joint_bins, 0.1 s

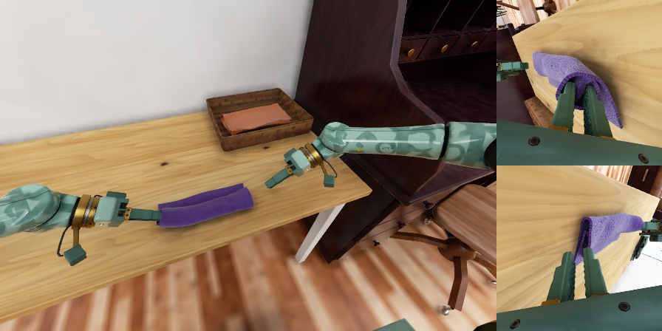R joints 100 58 -109 99 161 -54 172, 503 -164 830, -5 82 -57, -45 49 75, 12. L joints 107 61 -119 111 154 -37 173, 476 146 828, 4 -82 -58, 39 54 -75, 12. Torso joints 205. Base. Head -14 46. Camera 205 -20 1239, 68 -17 -72, -25 -97 0

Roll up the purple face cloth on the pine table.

128 128 128 128 128 128 128 28 128 128 128 128 128 128 128 28 128 128 128 128 128 128
